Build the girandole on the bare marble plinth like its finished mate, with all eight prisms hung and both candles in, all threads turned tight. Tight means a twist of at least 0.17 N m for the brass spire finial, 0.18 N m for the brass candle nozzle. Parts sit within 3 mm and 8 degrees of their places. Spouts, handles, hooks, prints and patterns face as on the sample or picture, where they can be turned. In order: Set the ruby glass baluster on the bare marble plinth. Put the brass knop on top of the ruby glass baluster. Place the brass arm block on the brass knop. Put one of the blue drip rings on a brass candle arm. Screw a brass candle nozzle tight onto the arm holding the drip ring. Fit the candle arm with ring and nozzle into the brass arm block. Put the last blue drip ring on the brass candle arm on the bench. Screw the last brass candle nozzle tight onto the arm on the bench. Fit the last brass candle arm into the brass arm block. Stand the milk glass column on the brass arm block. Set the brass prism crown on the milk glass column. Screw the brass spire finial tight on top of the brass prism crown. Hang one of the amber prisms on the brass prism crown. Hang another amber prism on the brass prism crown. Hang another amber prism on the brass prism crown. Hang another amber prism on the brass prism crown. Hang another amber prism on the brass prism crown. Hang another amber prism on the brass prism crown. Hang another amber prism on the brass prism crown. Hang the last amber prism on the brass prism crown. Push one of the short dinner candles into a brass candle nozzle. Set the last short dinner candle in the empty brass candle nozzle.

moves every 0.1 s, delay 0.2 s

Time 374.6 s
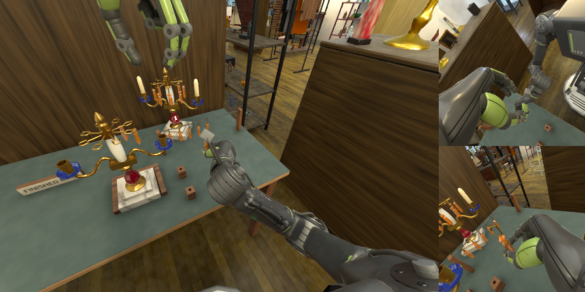C542 R482591348434550556565500576003t516535624i516561625m507545562r490543556l478541551e552618295 L474517315501600500401501511036t515479624i524428625m506427625r490460566l479461560e411511275 E485542

R447483495500483501500e472486514
R450487495500486501500e472488509
R455491495500489501500e474489506
R464498496500493500500
R474503497
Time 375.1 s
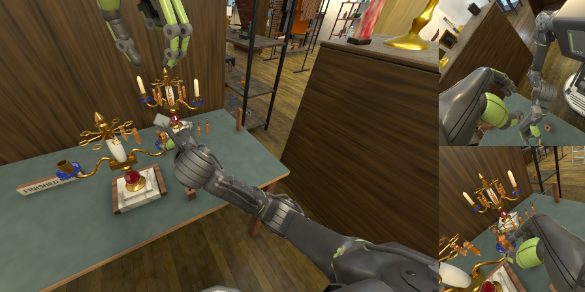C542 R453583344421550535540500592003t516535624i516561625m507545562r490543556l478541551e536611302 L474517315501600500401501511036t515479624i524428625m506427625r490460566l479461560e411511275 E485542

R486502498
hold
R501499500
hold
L500499498
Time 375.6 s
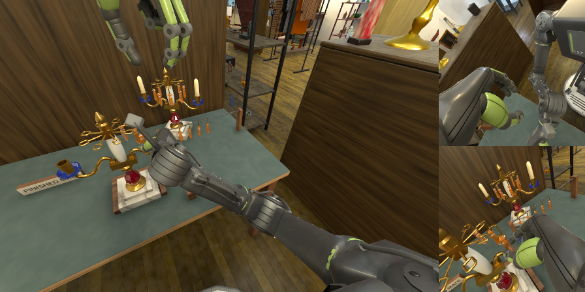C542 R443584343419550531536500593003t516535624i516561625m507545562r490543556l478541551e531610301 L474517315501600500401501511036t515479624i524428625m506427625r490460566l479461560e411511275 E485542

L492499492
L483499485
L473499479
L467499474e469506481
L463499470e466507476
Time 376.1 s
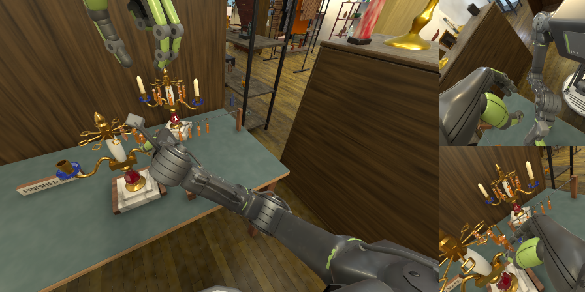C542 R443584344419550531536500593003t516535624i516561625m507545562r490543556l478541551e531610301 L469517311501600500401501511036t515479624i524428625m506427625r490460566l479461560e404513271 E485542

L461499468e467509475
L464499471e472510476
L469499475e478508479
L476499480
L483499485
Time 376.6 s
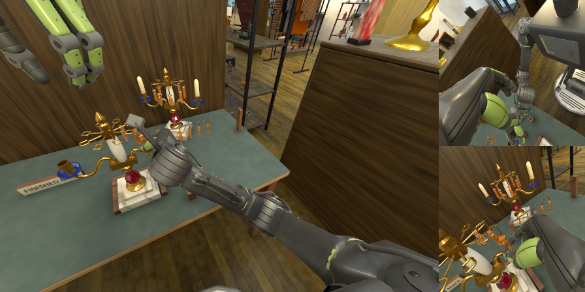C542 R443584344419550531536500593003t516535624i516561625m507545562r490543556l478541551e532610301 L449517296501600500401501510036t515479624i524428625m506427625r490460566l479461560e388518259 E485542

L491499492
hold
hold
hold
hold
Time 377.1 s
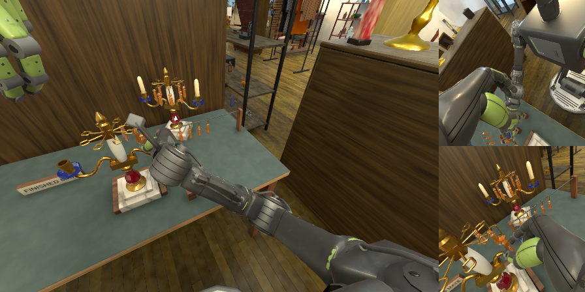C542 R443584344419550531536500593003t516535624i516561625m507545562r490543556l478541551e532610301 L442517291501600500401501511036t515479624i524428625m506427625r490460566l479461560e385519255 E485542

hold
L503499499
L504498499
hold
hold
hold
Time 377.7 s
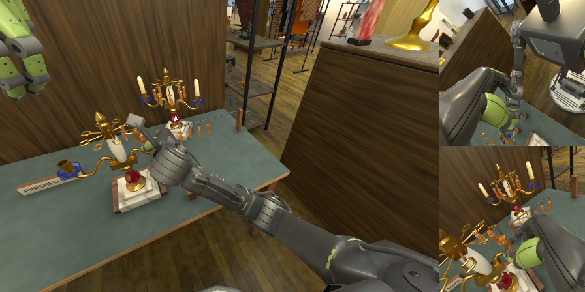C542 R443584344419550531536500593003t516535624i516561625m507545562r490543556l478541551e532610301 L443517291501600500401501511036t515479624i524428625m506427625r490460566l479461560e385519256 E485542

R497499498500502500500e498497503
R493499497501503500500e494493504
R492500497501503500500e493493504
R493500498500503500500e493493504
R494500499e496493505
R496501499e499493506 L502499499
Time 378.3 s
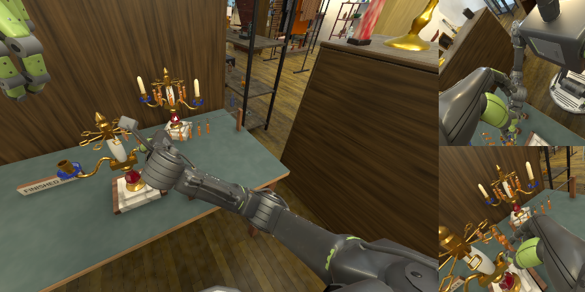C542 R440584343421550535540499592003t516535624i516561625m507545562r490543556l478541551e529607303 L443517291501600500401501511036t515479624i524428625m506427625r490460566l479461560e385519255 E485542

R500503499e503495506
R502505499e505497504
R502506499e505500502
R502506499
hold
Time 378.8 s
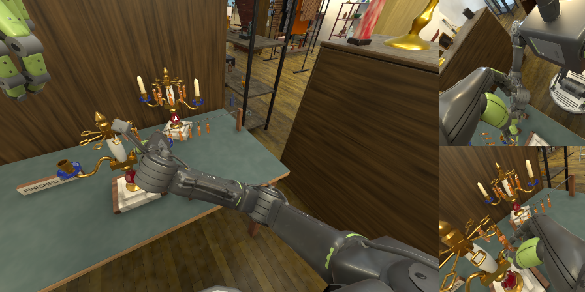C542 R439586343421550536541499591003t516535624i516561625m507545562r490543556l478541551e530605305 L443517291501600500401501511036t515479624i524428625m506427625r490460566l479461560e385519255 E485542

hold
R501500500
hold
Rt500509497i501490497
Rt500503499i500497499
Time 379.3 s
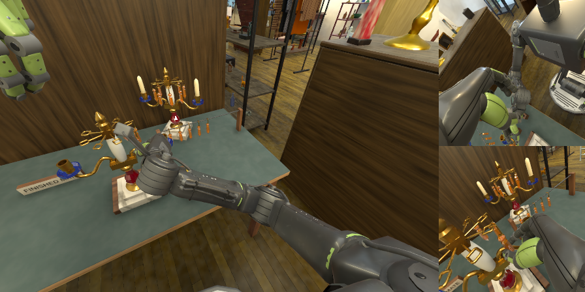C542 R439587343421550536540499591003t516535624i516561625m507545562r490543556l478541551e531605305 L443517291501600500401501511036t515479624i524428625m506427625r490460566l479461560e385519256 E485542

Rt500499500i500501500
Rt500497500i500503500
Rt500495500i500505500
Rt500488500i500511500m500499505r500498503l500499501
Rt499491500i499507500m500499506r500499503l501498505
Rm500500506r500498506l500499504
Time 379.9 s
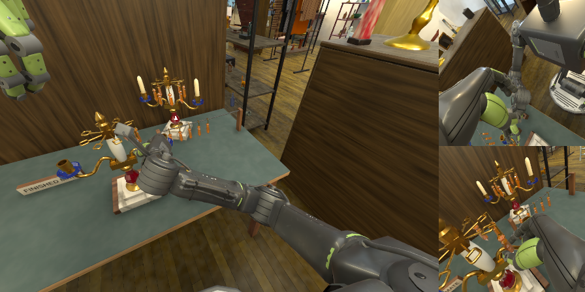C542 R439588343421550535540499591009t516531624i516565625m507545563r490543556l478541551e531605305 L443517291501600500401501511036t515479624i524428625m506427625r490460566l479461560e385519256 E485542

Rm500500506r500499503l500499503
Rm500500505r500500502l500500502
R503498498m500499504r500500502 L500500499500499500500
R513495494m500500502l501500502 L494503501498495500500
R524492490m500500502r500500502 L485508504496489500500
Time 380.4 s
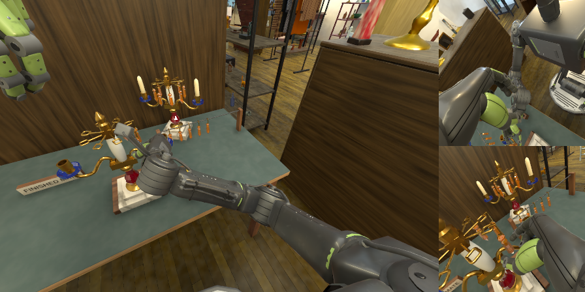C542 R439588343421550535540499591020t515523624i515571625m507544572r490541561l478540556e531606305 L443517291501600500401501510036t515479624i524428625m506427625r490460566l479461560e385519255 E485542

R536491492500501500500r500500502l500500502e524504502 L477512506494484500500
R542492498r500500502l500500502e531503503 L471516507493480500500
R543502515500502500500e539504502 L467518508492478499500
R541515531500503500500r500499501e544506499 L464519509491476499500
R537522541500504500500r500499501e543505496 L463519510492476498500
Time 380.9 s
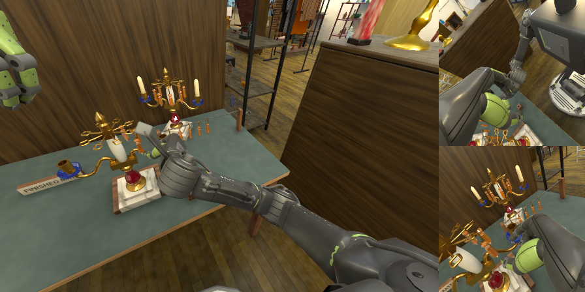C542 R455585341421550536541499591020t515523624i515571625m507543574r490541565l478539559e545608306 L431523293503599490401501483036t515479624i524428625m506427625r490460566l479461560e378526248 E485542

R534524543500504500500e538503494 L463519510492476497500
R530524543500506501500e529501495 L463519509492476496500
R527525545500507501500 L462519508493475495500
R524523547500507500500 L462519508494475495500
R524522548500507500500 L462520508494476494500
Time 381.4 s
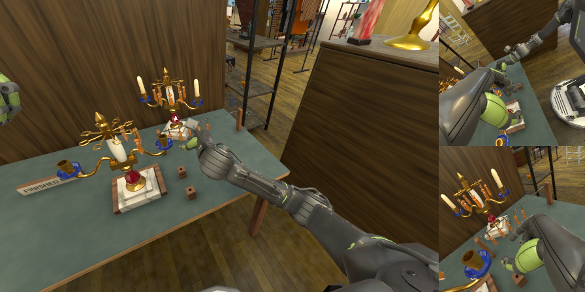C542 R473597364425550543549500587020t515523624i515571625m507543574r490540566l478539559e563609304 L410534298517596478419501441036t515479624i524428625m506427625r490460566l479461560e371534237 E485542

R525521548501506500500e507495503 L463520508494476493500e493511481
R527521548501505500500e507492505 L464519507495476493500
R528519548500504500500 L466516506496478494500
R527519547500503500500 L470515505497480495500
R522519545500503500500 L476512504498484495500
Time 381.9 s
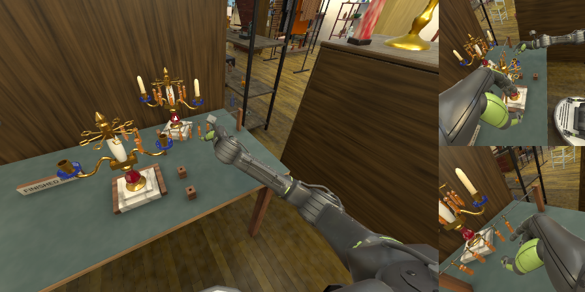C542 R487610391430550551558499581020t515523624i515571625m507543574r490540566l478539559e568607305 L390545303539590481454501411036t515479624i524428625m506427625r490460566l479461560e367541228 E485542

R516518540500503500500 L483509502499489496500
R504515530 L492504501500494498500
R494511519e481494508 L499500500500498500500
R492505508e487495506
hold
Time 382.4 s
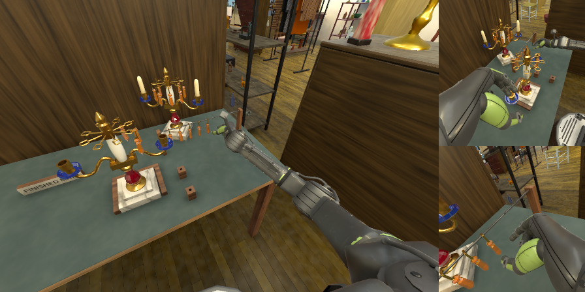C542 R495620412432550553561500579020t515523624i515571625m507543574r490540566l478539559e561604309 L380551305549586488475501403036t515479624i524428625m506427625r490460566l479461560e367544224 E485542

R500499499
hold
R500500500t500504500i500496500 L501499499
R496503504
R491507508t500504500i500496500
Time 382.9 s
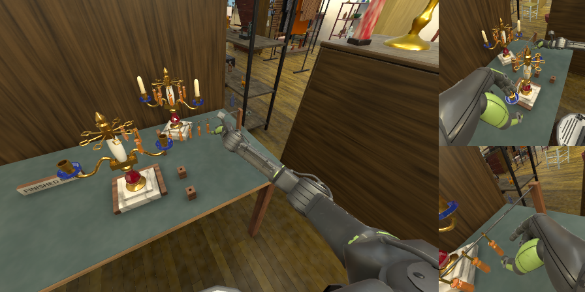C542 R493622413432550553561499579019t515523624i515571625m507543574r490540566l478539559e560603310 L380551305549586488474501403036t515479624i524428625m506427625r490460566l479461560e367544224 E485542

R488509510501500501500t500503499i501497499m500500499
R488509510t500499500i500501500m499500500
R489506509t500504499i500496499m500500499
R491503507t501508498i501492498m500500497r500500497l501500498
R496501503t501512497i502488497
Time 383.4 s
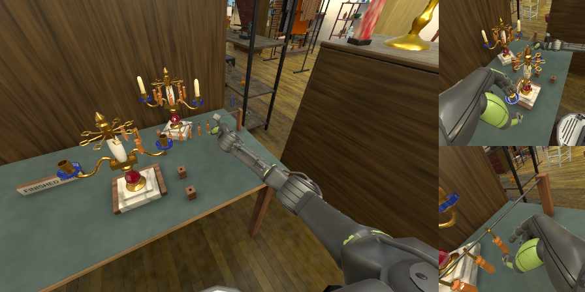C542 R487626419431549553561499579013t515527624i515567625m506543574r490540566l478539559e549601311 L380551305549586488474501403036t515479624i524428625m506427625r490460566l479461560e367544224 E485542

Rt500496501i500504501m500500501r500500501l500500501
R501499499t499498501i499502501r500500502l500500501
Rt500503500i500498500m500500499r500501499l500500499
Rt499497501i499502501m500500501r500500501l500500501
R501499500t500503501i500499501r500500501
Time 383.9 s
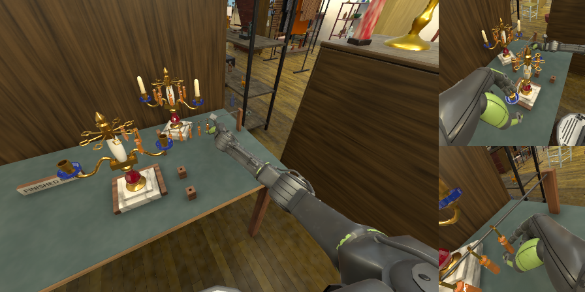C542 R485627420431549553561499579008t515530624i516564624m507543573r490540566l478539559e547601312 L380551305549586488474501403036t515479624i524428625m506427625r490460566l479461560e367544224 E485542

Rt500499500i500501500
Rt501507498i501494498m500500499r500500499l501500499
Rt500504500i500496500m499500500r500500501l501500500
Rt499500501i499501501
Rt500501500i500499500r499500500
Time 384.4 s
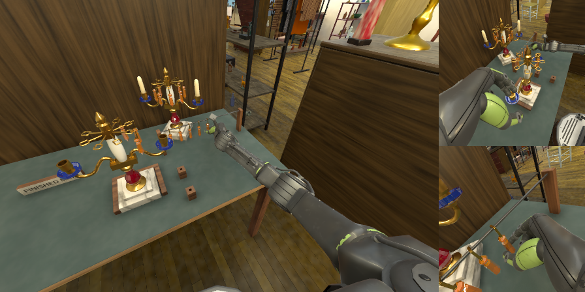C542 R485627420431549553561499579004t516533623i516562624m507543573r490540565l479539559e547600312 L380551305549586488474501403036t515479624i524428625m506427625r490460566l479461560e367544224 E485542

Rt501506497i501494497m500500498r500500497l500500498
Rt501510496i502490496m501500497
Ri501492497r500500497l501500497
Rt501510497i501492498m500500497r500500497l501500497
Rm500500497r500500497
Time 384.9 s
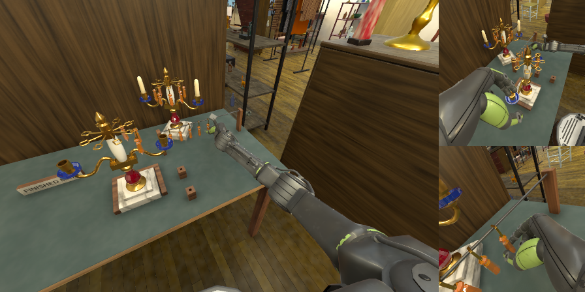C542 R485627420431549553561499579002t515535623i516561624m506543572r490540564l479539558e547600312 L380551305549586488474501403036t515479624i524428625m506427625r490460566l479461560e367544224 E485542

Rm500500497r500500497l500500498
Ri501491497m500500497r500500497l500500498
hold
Ri501490497m500500497r500501497l500501498
R502499499
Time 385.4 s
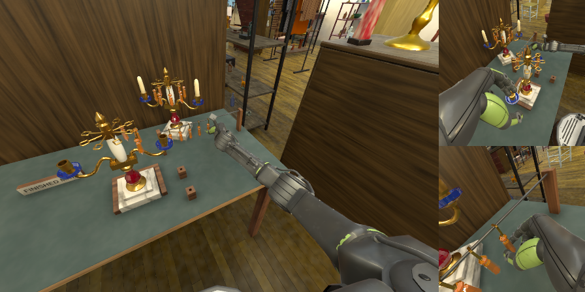C542 R485627420431549553561499579002t515535623i516561624m507543567r490540560l479540554e547600312 L380551305549586488474501403036t515479624i524428625m506427625r490460566l479461560e367544224 E485542

R503499499
Rm500501498r500501499l500501498
hold
hold
Rm500501499r499501499
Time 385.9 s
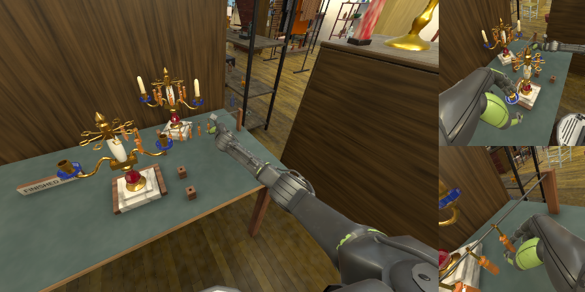C542 R486627420431549553561499579003t515535623i516561625m507544563r490541557l478541551e547601312 L380551305549586488474501403036t515479624i524428625m506427625r490460566l479461560e367544224 E485542

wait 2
R501494499
R502490498
R503489496
R504492493
R506495491
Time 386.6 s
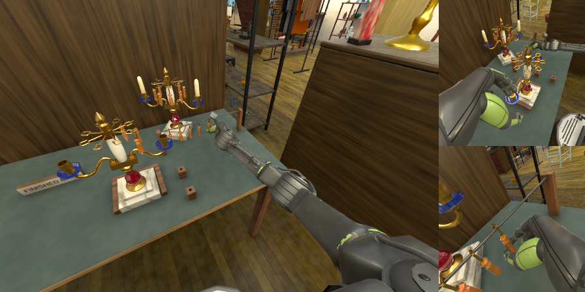C542 R486624419431549553561499579003t515535623i516561625m507545563r490542556l478541551e549601312 L380551305549586488474501403036t515479624i524428625m506427625r490460566l479461560e367544224 E485542

R507497489
R508497483e517507494
R508495476e522509492
R501490467500498500500
R492485460500497500500
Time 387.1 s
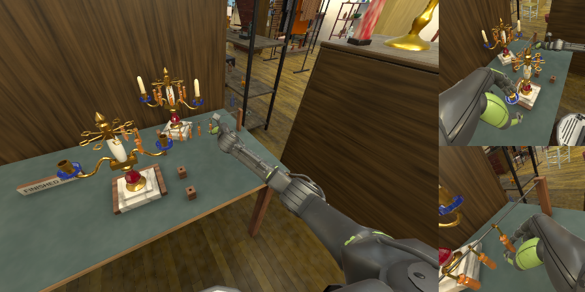C542 R489622411432549554561499579003t515535623i516561625m507545563r490542556l478541551e558605308 L380551305549586488474501403036t515479624i524428625m506427625r490460566l479461560e367544224 E485542

R484480455500496500500
R480479452500495500500e507508492
R478478451500495500500e504506494
R479478451500496500500e499506494
R480477451500496500500e495506494
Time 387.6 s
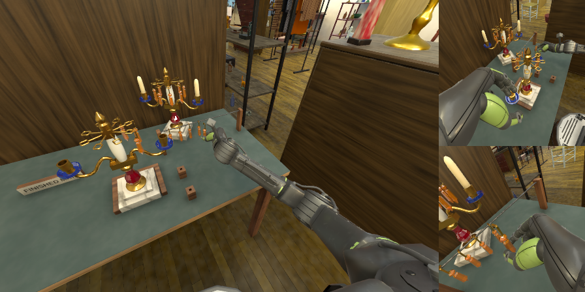C542 R481613387428550549556499583003t515535623i516561625m507545563r490542556l478541551e564610303 L380551305549586488474501403036t515479624i524428625m506427625r490460566l479461560e367544224 E485542

R481477449e492506495
R482477448500497500500e489506496
R482477448500496501500e486506496
R481477450500496501500e481505498
R479476451500495500500e476503500
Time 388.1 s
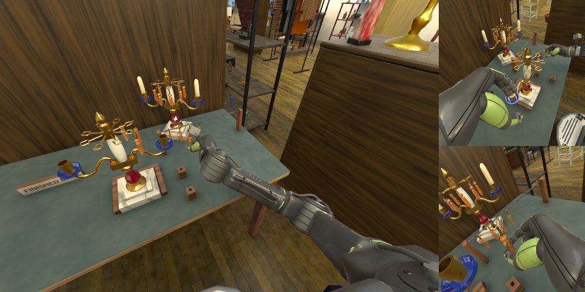C542 R470601360425549545551499586003t515535623i516561625m507545563r490542556l478541551e560614300 L380551305549586488474501403036t515479624i524428625m506427625r490460566l479461560e367544224 E485542

R475476453500493500500e472500502
R472476456500491500500e468497503
R470476458500490500500e465495503
R468477460500489500500e463493503
R466480469500490500500e464491502
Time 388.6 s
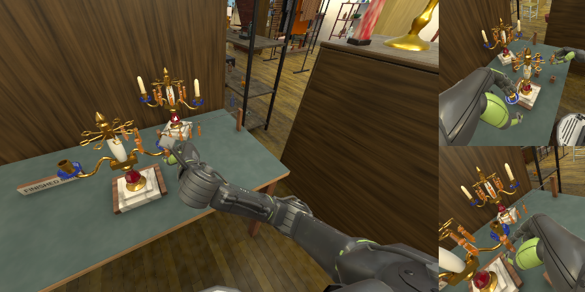C542 R456589335420549534539500592003t515535623i516561625m507545563r490542556l478541551e545613301 L380551305549586488474501403036t515479624i524428625m506427625r490460566l479461560e367544224 E485542

R467485480500492500500e468490501
R473494495e479492501
R481501507
R491502508500499501500
R498500503
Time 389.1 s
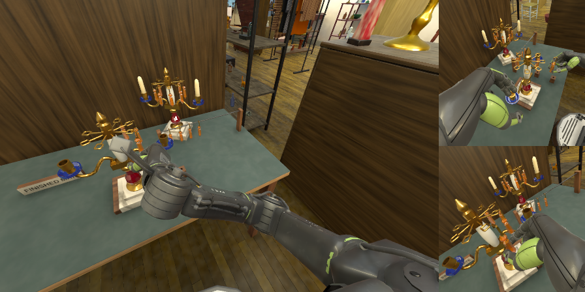C542 R440584327417550525529499596003t515535623i516561625m507545563r490542556l478541551e531609302 L381551305549586488474501403036t515479624i524428625m506427625r490460566l479461560e367544224 E485542

hold
hold
R497499502501503500500e493495502
R492499505501506499500e488490505
R489498505501506499500e486487506
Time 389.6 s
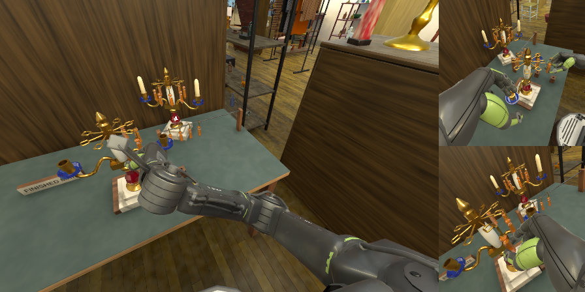C542 R438584329417549527531499595003t515535623i516561625m507545563r490542556l478541551e530609302 L380551305549586488474501403036t515479624i524428625m506427625r490460566l479461560e367544224 E485542

R490498505502505499500e488488505
R494499504502504500500e493490505
R498500502e498492506
R500503500500500500500e502495506
R501505500e503496505
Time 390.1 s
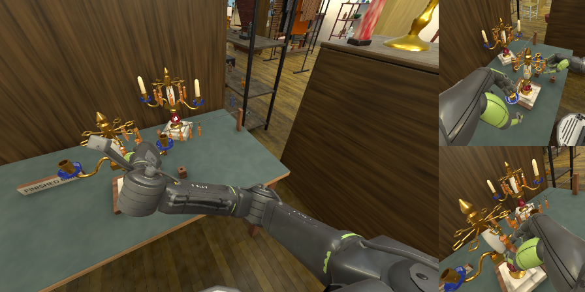C542 R434584331420549534537496593003t515535623i516561625m507545563r490542556l478541551e526603305 L381551305549586488474501403036t515479624i524428625m506427625r490460566l479461560e367544224 E485542

R502506499e504496505
R502505499e504497504
R502503499e502498502
hold
hold
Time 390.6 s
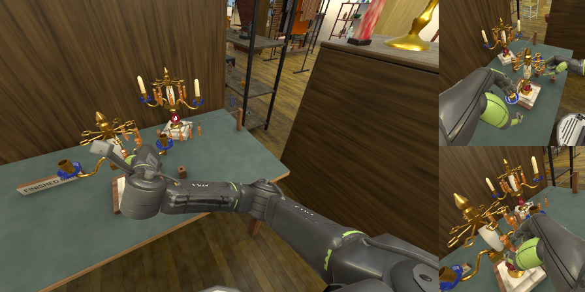C542 R434587331420550534537496593003t515535623i516561625m507545563r490542556l478541551e528601307 L381551305549586488474501403036t515479624i524428625m506427625r490460566l479461560e367544224 E485542

Li500499500
Lt500503501i500495502m499504498
Lt499513502i497484503m499517487
Lt500525501i494476501m499528467
Rt501508498r500501500 Lt500528498i493474497m500523459
Lt500520497i494483496m501511465
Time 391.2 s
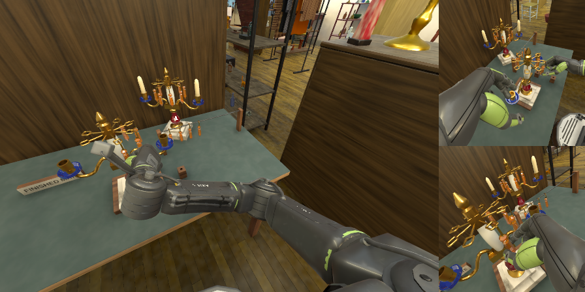C542 R434587331420550534537497593003t515535623i516561625m507545563r490542556l478541551e528601308 L381551305549586488474501403048t514492626i521412628m505446610r490460566l479461560e367544224 E485542

Lt500510497i497491497m501503485
R501499499t501510498i502490497 Lm501501494
Lm500500497
Lm500499497
hold
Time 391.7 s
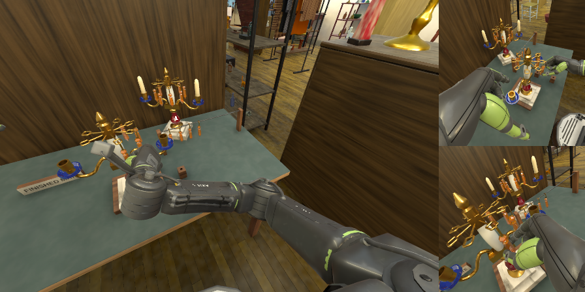C542 R434587331420550534537497593003t515535624i516561625m507545563r490543556l478541551e528601308 L381551305549586488474501403071t515512623i515394624m506457575r490460566l479461560e367544224 E485542

hold
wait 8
Rt501508497i501491497
Rt500503499i500497499
Rt500499500i500501500
Rt500497500i500503500
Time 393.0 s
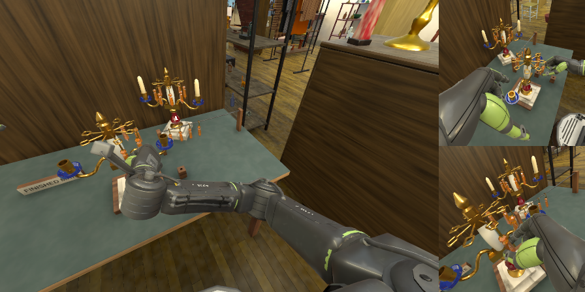C542 R434587331420550534537497593003t515535624i516561625m507545563r490543556l478541551e528601308 L381551305549586488474501403071t515512623i515394624m506457575r490460566l479461560e367544224 E485542

Rt500495500i500505500
Rt500488500i500510500m500499505r500499504l501498502
Rt500491500i500507500m500499506l501498505
Ri499503500m500500506r500497504l500499504
R502498499m499500506r500499505l500499503 L502497499
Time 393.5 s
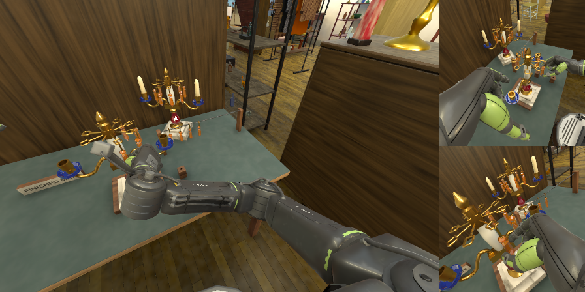C542 R434588331420550534537497593018t515525624i516570625m507544567r490542559l479540553e528601308 L381551305549586488474501403071t515512623i515394624m506457575r490460566l479461560e367544224 E485542

R511496496m499499505r500499505l500500502 L502487499
R521493492m500500502r500500504 L501475499
R530486491499500499500m500500502l501500502 L502470499
R535479492498499496500i500500501m500500502r500500501e512492509 L502472499
R531471503496499489500r500500501l500500502e503477517 L502482499
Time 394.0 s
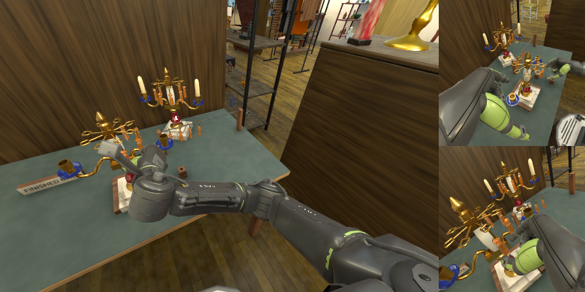C542 R442585329420550533537497593019t515523624i515570625m506544572r490540565l478539557e532602308 L381543305549586488474501403071t515512623i515394624m506457575r490460566l479461560e368541227 E485542

R524464515493498482500l500500502e496459525
R518462521491497479500e497441530
R515463523492496478500e504428529 L500499499
R515463524492496477500e510422524
R515464524492497477500e506425514
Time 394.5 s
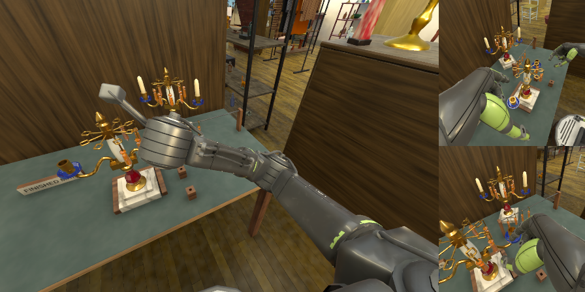C542 R454568336439576522532498595019t515523624i515571626m506543574r490540566l478539559e534578321 L380538305549586488474501403071t515512623i515394624m506457575r490460566l479461560e368539229 E485542

R513467522493498479500e503436505 Le500500501
R510471519494497482500e500444499
R508478515495498486500e500455496
R507483511496499490500e498466495
R505490506498499495500e499481497
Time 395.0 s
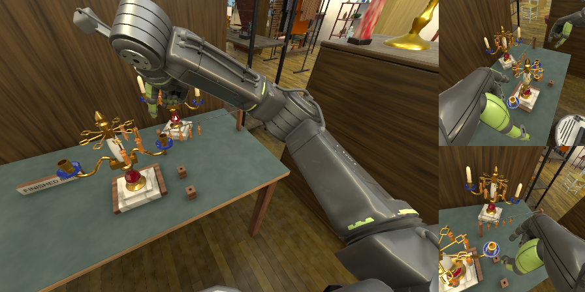C542 R461552347470595509527499596019t515523624i515571626m506543574r490540566l478539559e537544324 L380538305549586488474501403071t515512623i515394624m506457575r490460566l479461560e368538229 E485542

R502496501500499498500
hold
hold
hold
hold
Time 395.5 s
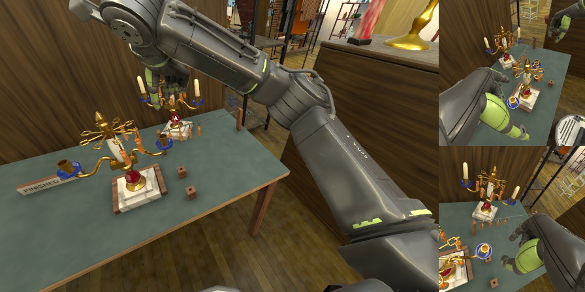C542 R462550348475597507526499597019t515523624i515571626m506543574r490540566l478539559e536539323 L380538305549586488474501403071t515512623i515394624m506457575r490460566l479461560e368538229 E485542

hold
B501497500
B502488500
B504476500
B506464499
B508454499
L505498501 B510446499
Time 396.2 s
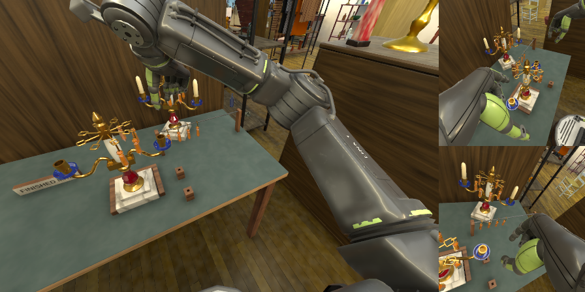C542 R463550349475597508526499597019t515523624i515571626m506543574r490540566l478539559e542540325 L381538305549586488475501403071t515512623i515394624m506457575r490460566l479461560e373538231 E485542

B511440500
B511438499
R500499498 B511437499
B510438499
B510443500
